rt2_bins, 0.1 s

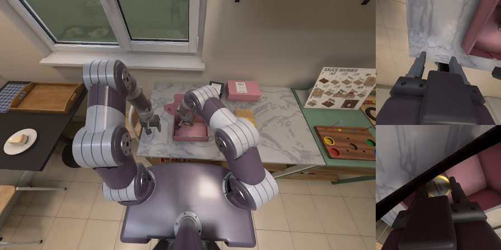R 491 15 66, 21 -10 -97, -36 -93 1, 56. L 384 217 156, -1 0 -100, 1 -100 0, 60. Base. Camera 11 3 860, 50 1 -86, 3 -100 0

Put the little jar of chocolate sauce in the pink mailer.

0 128 127 123 128 128 128 117 128 128 128 128 128 128 91 128 128 128
